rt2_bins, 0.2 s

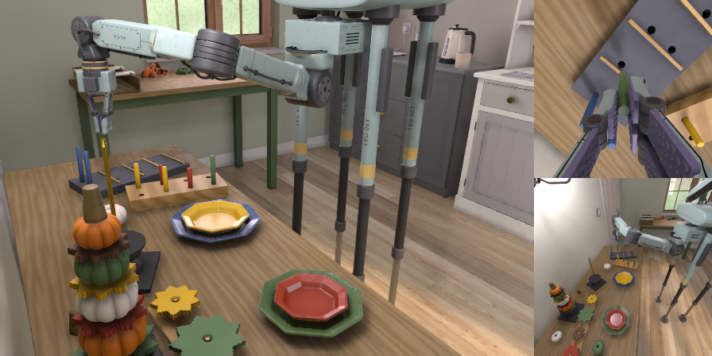R 713 -292 166, 2 1 -100, -70 71 -1, 9. Base. Camera 1159 877 499, -61 -69 -38, -75 66 0

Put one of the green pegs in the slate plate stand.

0 128 125 114 128 128 128 254 128 128 128
